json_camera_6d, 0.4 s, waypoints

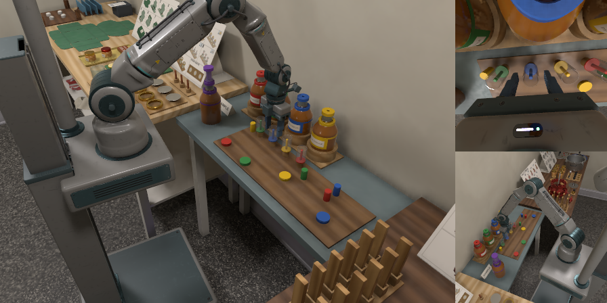R 168 -81 1297, 2 79 62, 56 50 -66, 54. Base. Camera 816, -2 -79 -61
{"arm": {"position": [0.168, -0.081, 1.297], "rotation": [0.831, -0.358, 0.425, 0.556, 0.503, -0.662], "gripper": 0.054}, "base": [0.000, 0.000, 0.000]}

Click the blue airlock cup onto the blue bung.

{"arm": {"position": [0.168, -0.075, 1.302], "rotation": [0.830, -0.360, 0.427, 0.558, 0.503, -0.660], "gripper": 0.054}, "base": [0.000, 0.000, 0.000]}
